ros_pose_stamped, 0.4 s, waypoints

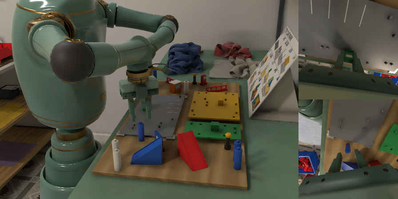R 343 -229 900, 1 0 -100, 91 41 1, 40. L 319 -5 844, -1 0 -100, -7 -100 0, 23. Base. Camera 523 -1142 1338, -15 91 -38, 99 15 -4
right_pose: {position: {x: 0.3428, y: -0.2289, z: 0.9002}, orientation: {x: 0.544, y: 0.839, z: 0.003, w: 0.001}}
right_gripper: {position: 0.0395}
left_pose: {position: {x: 0.3193, y: -0.0050, z: 0.8437}, orientation: {x: -0.999, y: 0.037, z: 0.004, w: 0.001}}
left_gripper: {position: 0.0232}
base: {forward: 0.0000, left: 0.0000, turn_left: 0.000}

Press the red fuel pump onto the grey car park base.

right_pose: {position: {x: 0.3429, y: -0.2290, z: 0.9001}, orientation: {x: 0.544, y: 0.839, z: 0.003, w: 0.001}}
left_pose: {position: {x: 0.3191, y: -0.0046, z: 0.8502}, orientation: {x: -0.999, y: 0.037, z: 0.005, w: 0.001}}
left_gripper: {position: 0.0422}
base: {forward: 0.0000, left: 0.0001, turn_left: 0.000}
